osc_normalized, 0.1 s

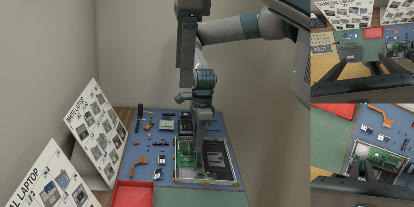R 384 -172 115, 0 0 -100, 15 -99 0, 19. L 486 194 513, 0 0 -100, 0 -100 0, 128. Base. Camera 550 908 736, -1 -92 -39, -100 -1 3

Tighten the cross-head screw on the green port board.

[-0.012, 0.051, -0.008, 0.002, -0.001, 0.268, 0.99, 0.000, 0.000, 0.000, 0.000, 0.000, 0.000, -1.00, 0.000, 0.000, 0.000]
